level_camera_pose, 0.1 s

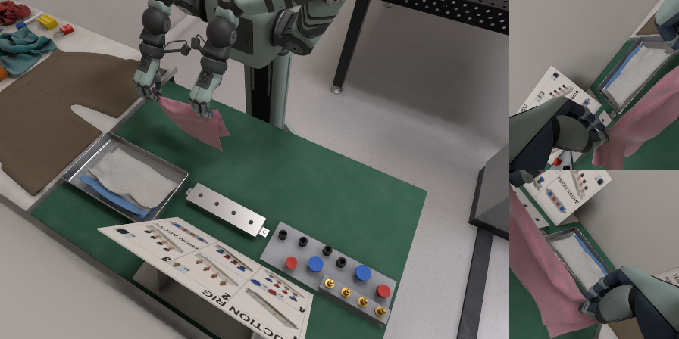R -295 638 646, 0 100 1, -50 1 -87, 0, tips 13 30 105, 17 43 103, 4 42 101, -9 41 98. L -140 602 554, -1 100 -1, 49 1 87, 0, tips 13 -32 105, 18 -43 103, 4 -41 102, -9 -40 98. Base. Camera 802, -1 85 52, 100 1 0
R426659412500600501450501413000t500500500i500500500m500500500r500500500 L465650389499600499549501587000t500500500i500500500m500500500r500500500 B500500500

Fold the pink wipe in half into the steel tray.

R424659411t500504499i500497499m500498499 L463650388499600499549501587000t500495499i500503499m500501500
